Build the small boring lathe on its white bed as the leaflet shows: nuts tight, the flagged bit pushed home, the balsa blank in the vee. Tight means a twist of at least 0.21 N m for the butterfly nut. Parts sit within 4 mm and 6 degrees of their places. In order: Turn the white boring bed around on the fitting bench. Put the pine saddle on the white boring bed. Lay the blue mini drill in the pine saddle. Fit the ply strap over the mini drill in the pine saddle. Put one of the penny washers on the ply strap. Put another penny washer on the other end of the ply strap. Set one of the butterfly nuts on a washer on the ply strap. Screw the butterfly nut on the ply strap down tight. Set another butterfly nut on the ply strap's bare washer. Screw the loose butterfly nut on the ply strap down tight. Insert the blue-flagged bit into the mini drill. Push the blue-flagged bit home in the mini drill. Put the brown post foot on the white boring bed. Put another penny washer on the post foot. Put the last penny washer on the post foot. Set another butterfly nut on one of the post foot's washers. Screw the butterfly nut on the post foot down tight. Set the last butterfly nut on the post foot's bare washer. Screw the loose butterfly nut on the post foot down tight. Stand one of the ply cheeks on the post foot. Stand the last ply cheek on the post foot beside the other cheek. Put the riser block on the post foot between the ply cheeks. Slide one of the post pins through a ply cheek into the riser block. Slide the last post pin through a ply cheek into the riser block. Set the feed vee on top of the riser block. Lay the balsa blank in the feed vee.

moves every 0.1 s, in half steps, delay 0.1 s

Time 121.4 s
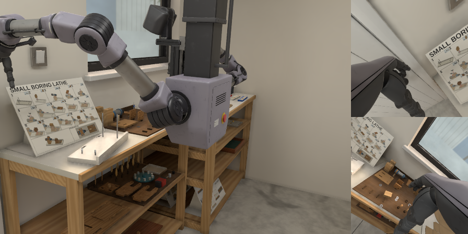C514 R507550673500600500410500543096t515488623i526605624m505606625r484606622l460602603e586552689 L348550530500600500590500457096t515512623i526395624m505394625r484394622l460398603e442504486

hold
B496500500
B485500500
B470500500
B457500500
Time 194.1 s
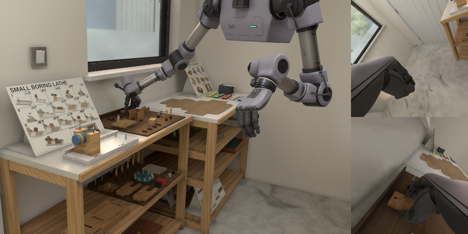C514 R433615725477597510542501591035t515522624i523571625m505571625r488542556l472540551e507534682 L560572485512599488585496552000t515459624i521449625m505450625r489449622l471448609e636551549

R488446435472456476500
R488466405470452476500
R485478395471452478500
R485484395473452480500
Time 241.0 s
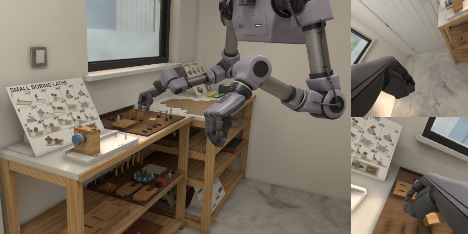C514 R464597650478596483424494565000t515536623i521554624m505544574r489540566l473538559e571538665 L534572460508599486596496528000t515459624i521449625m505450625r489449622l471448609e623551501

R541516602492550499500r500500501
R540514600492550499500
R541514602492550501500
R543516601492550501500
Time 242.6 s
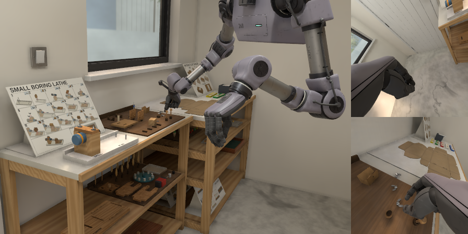C514 R491613720465594499537515592003t515533624i522560625m505543574r489540566l473538559e564516686 L534572460508599485596496528000t515459624i521449625m505450625r489449622l471448609e623551502

hold
R492516499500498502500
R486532497502498504500
R488538495
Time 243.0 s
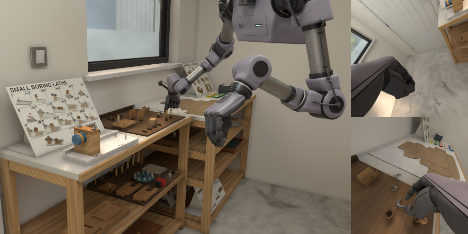C514 R490614721465594499537514592003t515533624i522560625m505543574r489540566l473538559e564518684 L534573460508599486596496528000t515459624i521449625m505450625r489449622l471448609e623551502

R490530497
R494516500
hold
hold
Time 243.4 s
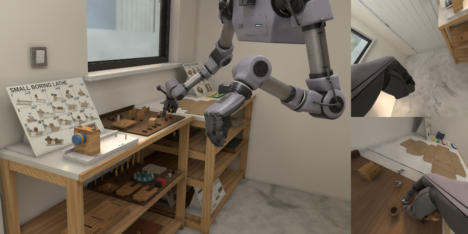C514 R488620720464593500537514592003t515533624i522559625m505543574r489540566l473538559e562526678 L533572460508599485596496528000t515459624i521449625m505450625r489449622l471448609e623551502

hold
Rt500504500i500498500
Rt500505500i499496500
Rt500505500
Rt500505500i499496500
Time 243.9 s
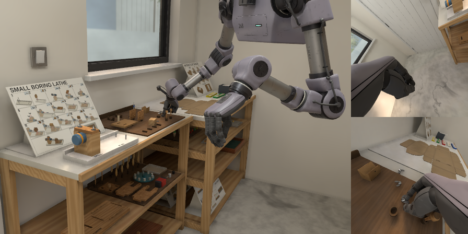C514 R488620720464593500536514592000t515537624i521557625m505543574r489540566l473538559e562527678 L534573460508599485596496528000t515459624i521449625m505450625r489449622l471448609e623551502

Rt501503499i500498499
Rt501508497i499492497m500500498r500500498l500500499
Rt502513495i499487494m500500497r500500497l500500497
Rt501510496i499490496m500500497
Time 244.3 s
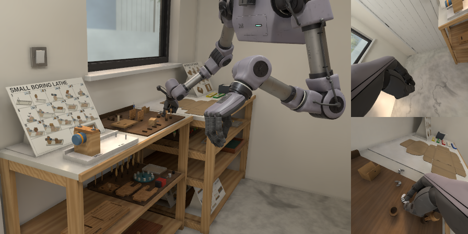C514 R488620720464593500536514592000t514539624i521555625m505543573r489540565l473538559e562527678 L534572460508599485596496528000t515459624i521449625m505450625r489449622l471448609e623551502

Rt502505498i500495498m500500497r500500497
Rm500500497r500500497l500500498
Rm500500497l500500498
Rm500500497r500500497l500500498
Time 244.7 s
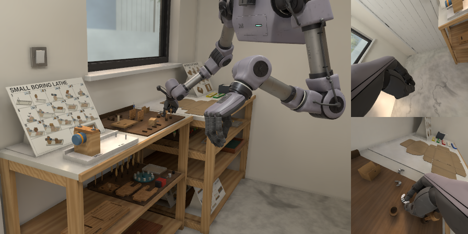C514 R488620720464593500536514592000t514539624i521555625m505543569r489540562l473538556e562527678 L534572460508599485596496528000t515459624i521449625m505450625r489449622l471448609e623551502

hold
R500498500m500500497r500501498l500501498
R500492500
R500486500
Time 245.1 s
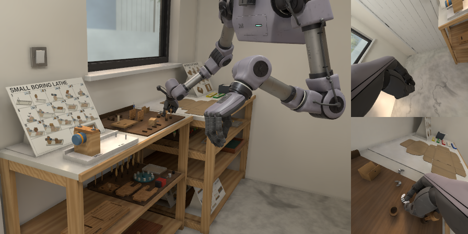C514 R488620720464593500537514592000t514539624i521555625m505543566r488541559l473538553e562526678 L534572460508599485596496528000t515459624i521449625m505450625r489449622l471448609e623551502

R500480500m500501499r500501499l500501499
R500476502
R500474502
R497470492504492500500
